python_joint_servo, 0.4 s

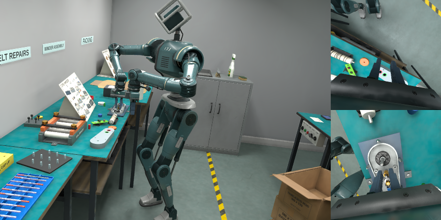R joints 84 40 -121 119 -113 62 25, 334 -155 40, 0 0 -100, 87 -50 0, 19. L joints 59 56 -69 116 -107 93 -137, 398 239 144, 0 0 -100, 23 97 0, 27. Torso joints 456. Base. Camera 991 1621 644, -48 -82 -30, -88 47 12
right.servo_j([1.459, 0.702, -2.108, 2.071, -1.974, 1.091, 0.444])
right.gripper.move(0.019)
left.servo_j([1.035, 0.985, -1.196, 2.025, -1.866, 1.622, -2.400])
left.gripper.move(0.027)
torso.move(0.456)
base.move(0.000, 0.000, 0.000)

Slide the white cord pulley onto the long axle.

right.servo_j([1.532, 0.773, -2.097, 2.122, -1.908, 1.120, 0.359])
left.servo_j([1.033, 0.984, -1.198, 2.023, -1.870, 1.619, -2.400])
torso.move(0.458)
